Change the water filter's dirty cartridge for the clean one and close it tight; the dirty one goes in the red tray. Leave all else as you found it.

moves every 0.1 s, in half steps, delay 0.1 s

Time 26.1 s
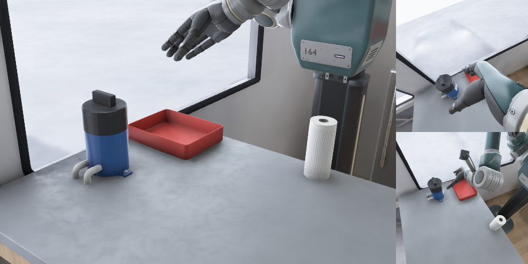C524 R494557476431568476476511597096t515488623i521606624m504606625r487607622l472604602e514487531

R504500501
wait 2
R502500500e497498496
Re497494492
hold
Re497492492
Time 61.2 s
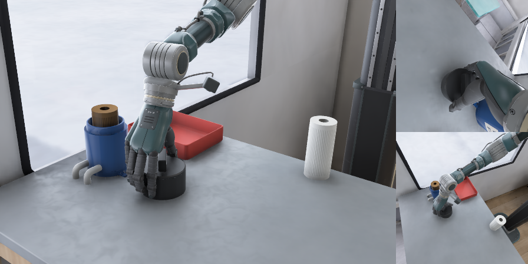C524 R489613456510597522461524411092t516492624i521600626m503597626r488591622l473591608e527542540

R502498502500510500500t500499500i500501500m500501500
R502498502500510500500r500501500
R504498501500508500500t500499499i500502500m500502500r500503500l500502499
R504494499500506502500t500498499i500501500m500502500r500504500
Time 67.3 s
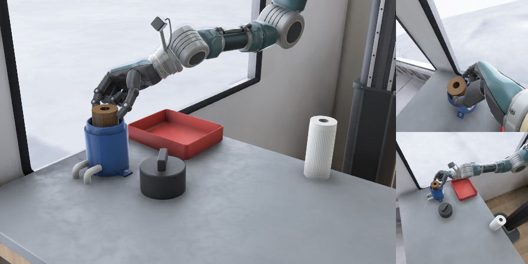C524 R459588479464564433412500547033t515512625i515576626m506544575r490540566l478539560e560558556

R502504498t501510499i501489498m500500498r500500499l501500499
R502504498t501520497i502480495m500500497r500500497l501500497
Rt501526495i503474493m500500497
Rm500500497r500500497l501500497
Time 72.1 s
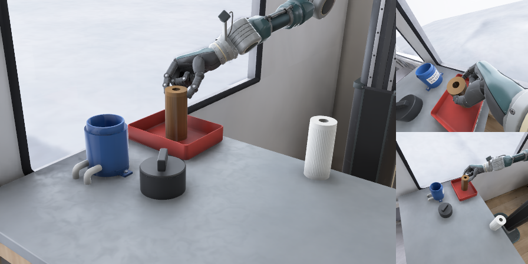C524 R494591519468564430409500541030t514514624i514573625m506545563r490543556l478541551e591546599

R500500498500494500500t500507499i501493499
R500500498500494500500t500499500i499500500
R500500500500494500500t500499500i499501500
R502500498500492500500t500498500i500501500
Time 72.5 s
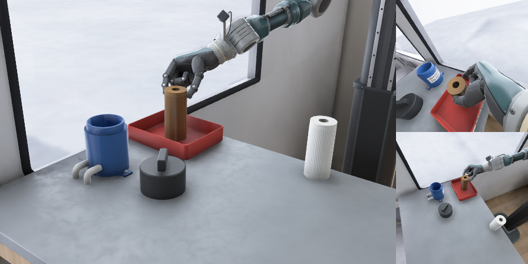C524 R494591519471564429407500538033t514512624i514575626m506545563r490543556l478541551e588544602

R502496498500492500500t500498500i500502500
R502472502500492500500t500495500i500507500m500500502r500499501l500499501
R505446503500492500500t501491500i501512500m500499505r500500503l501497503
R511432504500492500500t501492500i501512500m500500506r500499504l501498505
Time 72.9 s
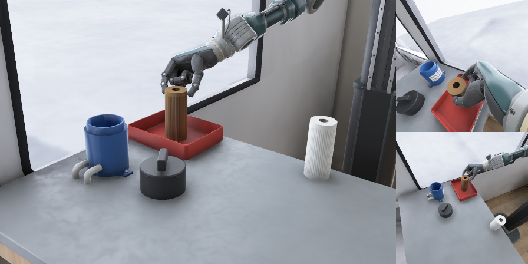C524 R495587519475564427405500532039t514508624i514580626m506545564r490543556l478541551e584540608

R524430498500488500500t501496500m500500506r500498507e472454549
R552446481500484500500t500500499m500500505e490462538
R581466462500482500500t500501500m500499504r500500503l500500502e514476522
R598484453500478500500m500499503r500500502
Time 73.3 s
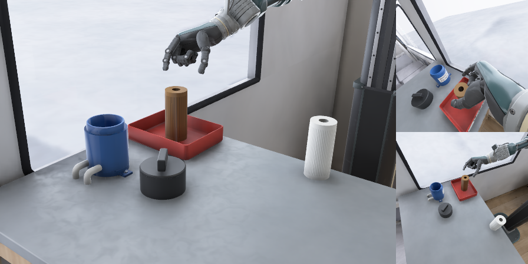C524 R503575517483565426403500523049t515503624i515590626m506544572r490541563l479539556e583533615

R601496451502476500500l500500502
R601502449500474500500m500500501
R601504449500474500500r500499501l501500502e522496500
R601504449500474500500e516498499
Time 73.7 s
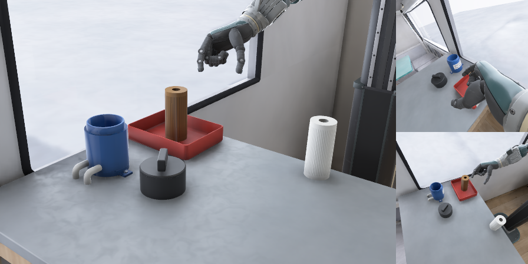C524 R525573507496565424400500505048t515503624i515590626m506543574r490541565l478539558e590532615

R601504449500474500500e515502495
R603504448500476500500e517506491
R603506446500478500500
R600510445500478500500
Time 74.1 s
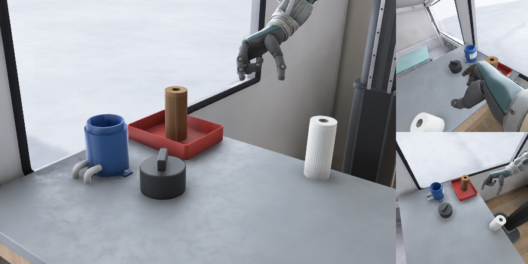C524 R548574496509565424401500488048t515503624i515590626m506543574r490540566l479539559e595534612

R594514446502480500500
R573520453502486498500e514518475
R549522463500492498500e491518481
R525516480e485512492
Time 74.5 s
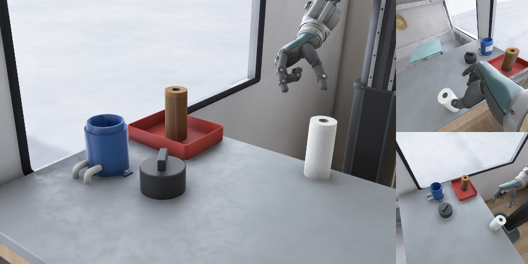C524 R566577486518565426403500476048t515503624i515590626m506543574r490540566l479539559e599538607

R507506493500498500500
hold
hold
R508514485t500502500i500499500
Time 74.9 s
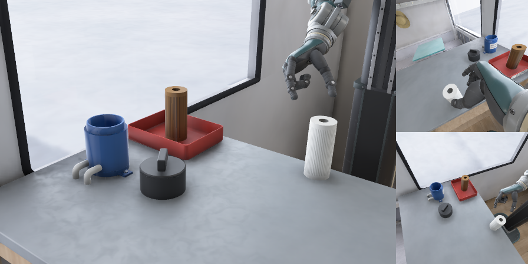C524 R567579484519565427403500475048t515503624i515590626m506543574r490540566l479539559e598538607

R511530472t500504500i500497500e500522476
R512542463t500504500e483530468
R510548462t500504500i500497500e468530469
R509542468t500504500i500497500e467526473
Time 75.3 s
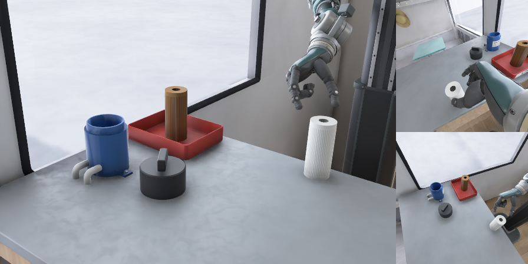C524 R570585479519565427403500475043t515507624i515587626m506543574r490540566l479539559e595544600

R508532476t500504500i500497500e472518480
R506522485t500504500i500496500e484512487
R503514491t500504500
R503506495i500496500
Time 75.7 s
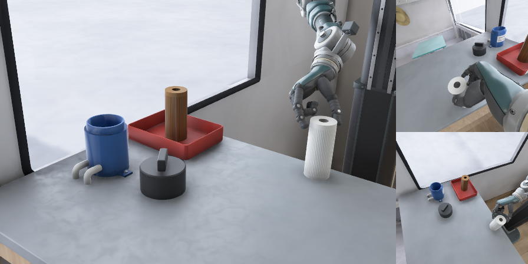C524 R571592474519565427403500475037t515511624i515583626m506543574r490540566l479539559e592547597

Rt500503500i500496500
Rt500503500i500495500
Rt500504500i500495500
Rt500501500i500498500
Rt501510499i501490499m500500498r500500499l500500499
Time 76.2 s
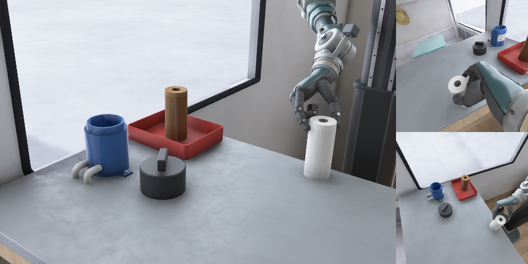C524 R571592474519565427403500475031t515514625i515578626m506543574r490540566l479539559e592547597

Rt501520497i502481496m500500497r500500497l500500497
Rt502527495i503475494m500500497
Rm500500497r500500497l501500497
Rt502528493i503474493m500500497r500500497
Rm500500497l501501498
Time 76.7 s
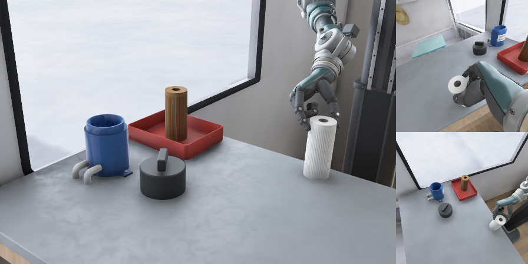C524 R571592474519565427403500475029t515516625i515577625m506544570r490540562l479539555e592547597

Rm500500497r500500497l500501498
hold
R502498498t503527494i503473493m500500497r500501497l500500498
R502480498500502500500
R500456498500506500500m500500497l500501498
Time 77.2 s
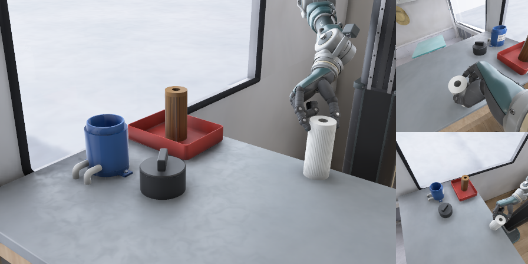C524 R571592474519565427403500475029t515516624i515577625m506544566r490540558l479540553e592547597

R490426500500510500500m500501498r499501499e501496506
R472406501500514500500e494500501
R440410502500518500500e484508490
R411426501500522500500m500501499r500501499l500501499e474516480
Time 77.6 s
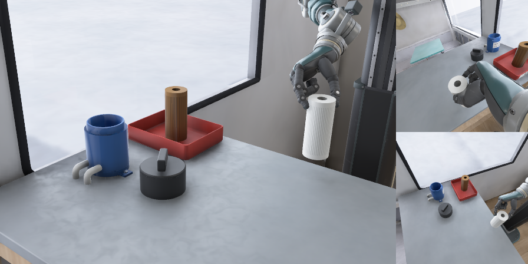C524 R566575474513565425401500483030t515516624i515577625m506544563r490541557l478541551e592547597

R393448502500524502500e465522473
R385466503500526502500e462522468
R385478503500528500500e463522462
R385480503500530500500e464522455
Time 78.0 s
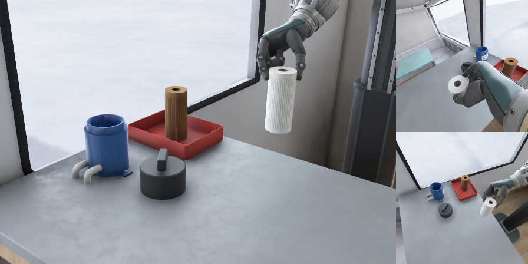C524 R542565475499565424400500502030t515516624i515577625m506545562r490542556l478542551e584552590

R385480503500530500500e463524449
R383478503500530502500e461522446
R383478503500530502500e456520442
R385480503500530500500e453516439
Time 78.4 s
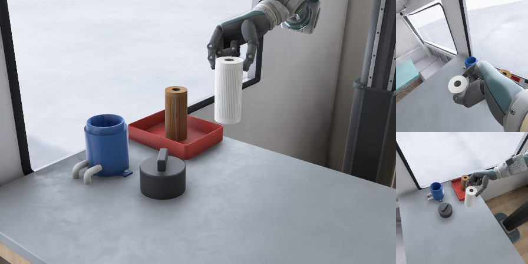C524 R516561476482565426403500523030t515516624i515577625m506545562r490542556l478542551e575556579

R385480503500530500500e449512438
R385480503500528500500e445508438
R383482503500526502500e441502441
R383484505500524502500e438496443
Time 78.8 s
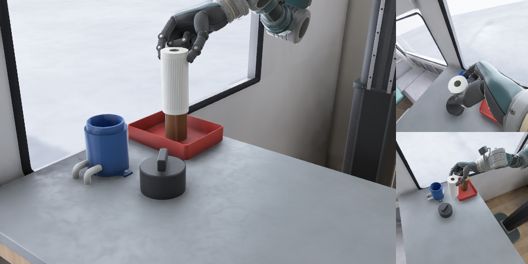C524 R489557477468565432410500543030t515516624i515577625m506545562r490542556l478542551e563558565

R383492505500522500500e437490450
R392500506500520500500e442488455
R417512504500514502500e460490468
R452524502500508502500e479494483
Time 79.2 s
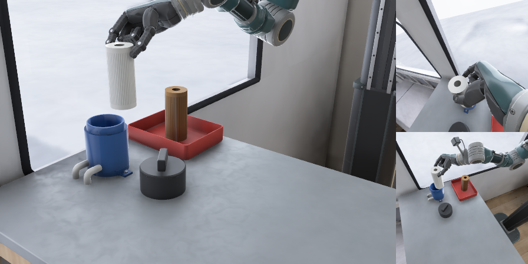C524 R464557478458565437417500556030t515516624i515577625m506545562r490542556l478542551e551556556

R482518503
R498504502500502500500
hold
hold
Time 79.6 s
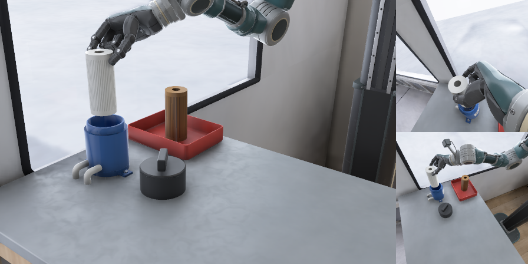C524 R459560478456565439419500559030t515516624i515577625m506545562r490542556l478542551e550556555

hold
hold
hold
R506498501
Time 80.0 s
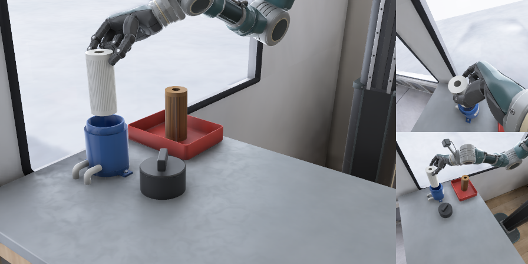C524 R459560478456565439419500559030t515516624i515577625m506545562r490542556l478542551e550556555

hold
hold
hold
R504514501498500502500
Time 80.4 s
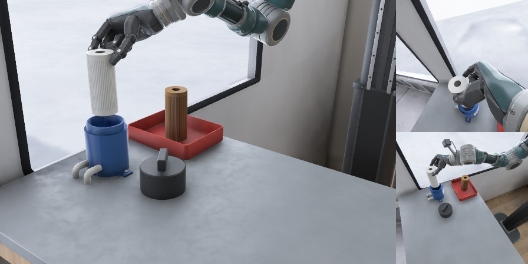C524 R459560478456565439419500559030t515516624i515577625m506545562r490542556l478542551e551556555

R506530501
R508542501500500502500
R506546501
R504558501e509502507
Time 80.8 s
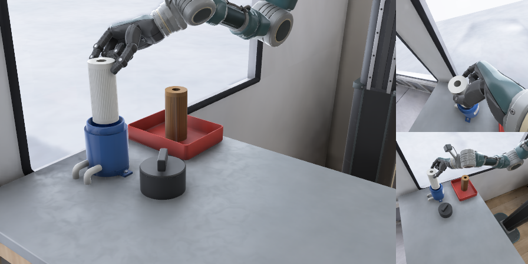C524 R460567478455565438419499559030t515516624i515577625m506545562r490542556l478542551e554557556

R502564500
R502560502
R504550501
R504536501
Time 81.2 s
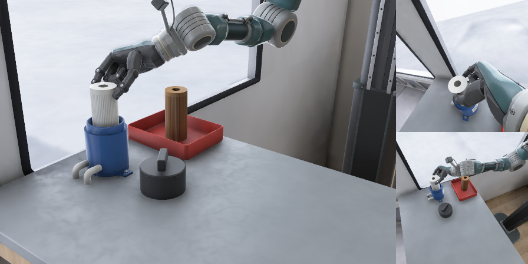C524 R460580478455565438419499559030t515516624i515577625m506545562r490542556l478542551e557558556

R504526501
R502522502
R502522502
R502520500e496500501
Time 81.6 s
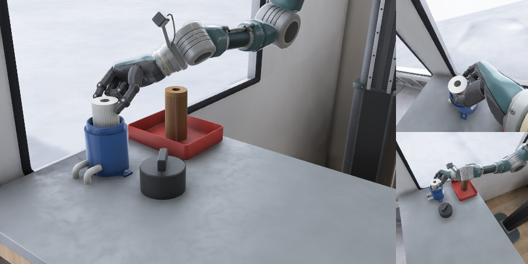C524 R460586478455565438419499558030t515516624i515577625m506545562r490542556l478542551e558558555

R504518499e496500501
R504512499
hold
hold
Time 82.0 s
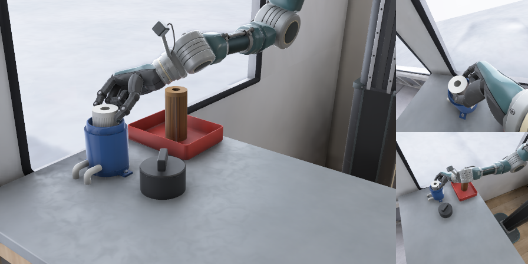C524 R460590478455564438419499559030t516516624i515577625m506545562r490542556l478542551e558558555

R502502502500498500500t500514498i501486498
R502502502500494500500t499500500i499500500
R502500502500492500500t500499500i500501500
R502500502500492498500t500499500i500501500
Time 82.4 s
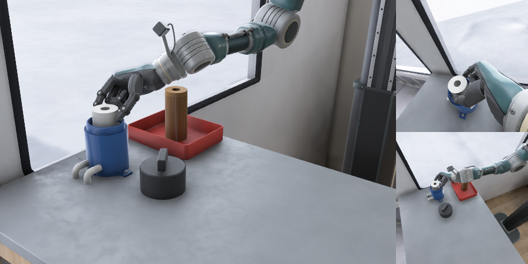C524 R460590478456564437417499556032t516514624i515578625m506545562r490542556l478542551e557558557

R500500500500494500500t500498500i501501500
R500494500502494500500t499498500i500502500
R502472502507492495500t499492500i500508500m500499504r500500503l500499503
R503446504514488489500t499489500i500513500m500498507r500499504
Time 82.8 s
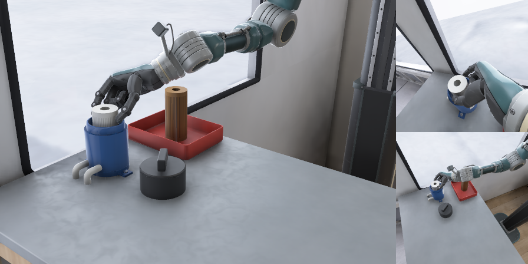C524 R460589478460566436415499552036t516512624i515580626m506545563r490542556l478542551e554557559

R508430499525482482500t500486500i500516500m500498507r500497505l501498506e437474521
R514424489535478476500t500485499i500515499m500500506r500499505l500499503e420466507
R534440470542472471500t500486498i500513498m500500505r500500504l501498503
R551464453545470468500r500501503l501499503
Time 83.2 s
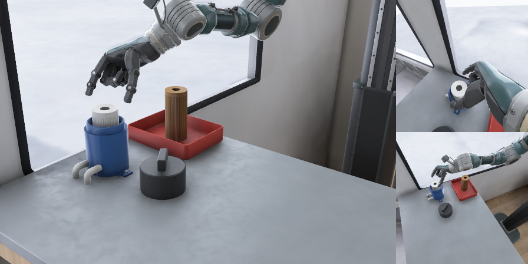C524 R462576477479582447409502541063t515494624i515600625m506543571r490540563l478540556e540551560

R559484441547470468500m500500502r500500502
R562498437547470468500r500500502
R564510436543470468500l500500501
R565522438540474471500
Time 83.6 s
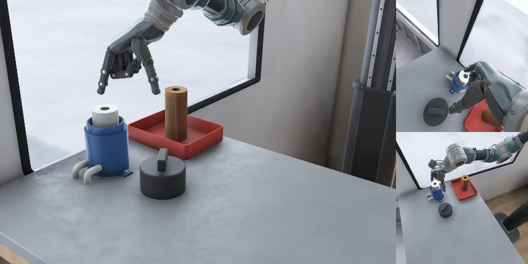C524 R476574466509597478403514522072t515488623i515606624m506543574r490540566l479539559e531546542

R562546445527482481500
R555566454513492492500
R538570473506498497500
R516560489
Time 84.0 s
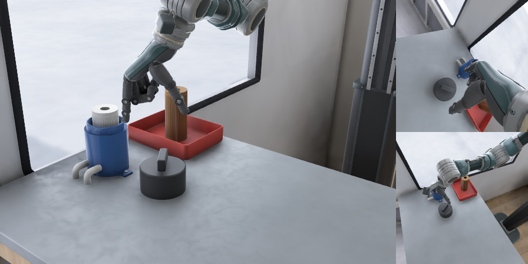C524 R488586456522597497404522515072t515488623i515606624m506543574r490540566l479539559e535545530

R504536499
R502512502498500500500
hold
hold
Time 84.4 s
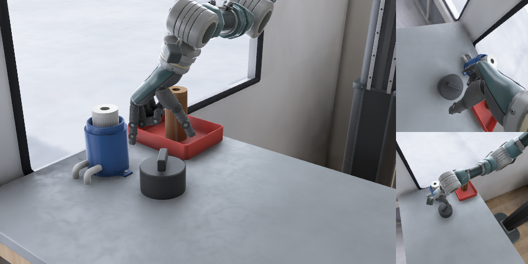C524 R489592455522597497404522515072t515488623i515606624m506543574r490540566l479539559e536546530

hold
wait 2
Rt500498500i501503499m500501503
Rt500491496i502511495m499508519r500500509l501499503
Rt500484491i504516491m498538539r498517537l500503524
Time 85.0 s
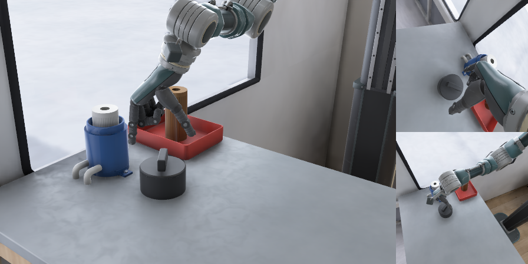C524 R489592455522597497404522515078t515484622i516610622m506545581r490540568l479538560e536546530

Rt503481486i505519486m498568533r494556547l495532544
Rt502485488i504515488m499577511r496586525l490573530
Rt500492492i502510490r500569501l490580499
Rt497497496i501504495r503530492l496549483
